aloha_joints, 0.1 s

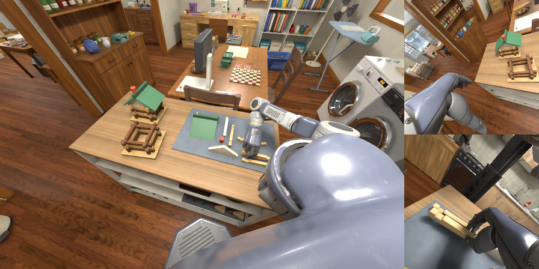R joints 77 72 -101 64 105 -113 -144, 296 -425 52, -14 13 -98, -72 67 19, 11, tips 15 33 124, 24 60 125, 6 59 125, -10 41 58, -21 41 53. L joints 61 94 -41 97 78 -107 30, 465 305 428, 0 0 -100, -100 0 0, 96, tips 15 12 123, 21 -106 124, 4 -106 125, -13 -107 122, -28 -104 102. Torso joints 630. Base. Head -28 51. Camera 100 -37 645, 55 -30 -78, -47 -88 0
[1.064, 1.647, -0.720, 1.693, 1.365, -1.870, 0.519, 1.00, 0.015, 0.012, 0.123, 0.021, -0.106, 0.124, 0.004, -0.106, 0.125, -0.013, -0.107, 0.122, -0.028, -0.104, 0.102, 1.340, 1.252, -1.763, 1.125, 1.830, -1.965, -2.518, 0.12, 0.015, 0.033, 0.124, 0.024, 0.060, 0.125, 0.006, 0.059, 0.125, -0.010, 0.041, 0.058, -0.021, 0.041, 0.053, 0.630, 0.000, 0.000, 0.000, -0.493, 0.895]

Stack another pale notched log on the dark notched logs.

[1.064, 1.646, -0.719, 1.694, 1.365, -1.870, 0.520, 1.00, 0.015, 0.012, 0.123, 0.021, -0.106, 0.124, 0.004, -0.106, 0.125, -0.013, -0.107, 0.122, -0.028, -0.104, 0.102, 1.367, 1.321, -1.711, 1.193, 1.917, -2.006, -2.415, 0.00, 0.016, 0.049, 0.119, 0.023, 0.053, 0.122, 0.006, 0.053, 0.122, -0.010, 0.041, 0.058, -0.021, 0.042, 0.052, 0.630, 0.000, 0.000, 0.000, -0.491, 0.893]
